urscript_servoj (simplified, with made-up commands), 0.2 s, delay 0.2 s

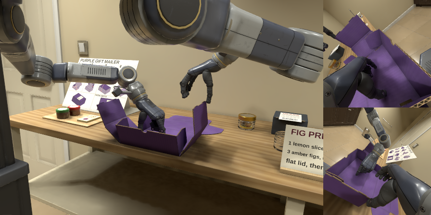R joints 37 78 -78 67 114 -77 -65, 536 -106 168, -1 12 -99, -2 99 12, 71, tips 15 -2 124, 21 84 126, 4 84 125, -13 85 122, -27 86 109. L joints 33 62 -90 78 90 -58 -52, 472 27 16, 0 0 -100, -2 100 0, 50, tips 15 -3 124, 15 -92 125, 6 -44 73, -10 -41 65, -21 -40 58. Torso joints 635. Base. Camera -258 -387 329, 86 45 -23, 46 -89 2
right: servoj([0.6410, 1.3629, -1.3532, 1.1728, 1.9847, -1.3414, -1.1420])
right: rq_move(66)
right: set_thumb([0.015, -0.002, 0.124])
right: set_index([0.021, 0.084, 0.126])
right: set_middle([0.004, 0.084, 0.125])
right: set_ring([-0.013, 0.085, 0.122])
right: set_little([-0.027, 0.086, 0.109])
left: servoj([0.5749, 1.0785, -1.5741, 1.3635, 1.5783, -1.0178, -0.9004])
left: rq_move(123)
left: set_thumb([0.015, -0.003, 0.124])
left: set_index([0.015, -0.092, 0.125])
left: set_middle([0.006, -0.044, 0.073])
left: set_ring([-0.010, -0.041, 0.065])
left: set_little([-0.021, -0.040, 0.058])
set_torso([0.635])
set_base([0.000, 0.000, 0.0000])

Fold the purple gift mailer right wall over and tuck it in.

right: servoj([0.5771, 1.3577, -1.3645, 1.0681, 1.9560, -1.3463, -1.1880])
right: rq_move(114)
right: set_thumb([0.015, 0.012, 0.125])
right: set_index([0.021, 0.078, 0.126])
right: set_middle([0.004, 0.081, 0.125])
right: set_ring([-0.013, 0.079, 0.122])
right: set_little([-0.027, 0.081, 0.109])
left: servoj([0.5612, 1.0659, -1.5961, 1.3344, 1.5575, -1.0129, -0.9059])
left: rq_move(117)
left: set_thumb([0.015, -0.001, 0.124])
left: set_index([0.015, -0.092, 0.126])
left: set_ring([-0.010, -0.041, 0.064])
set_torso([0.634])
set_base([0.000, 0.000, 0.0001])
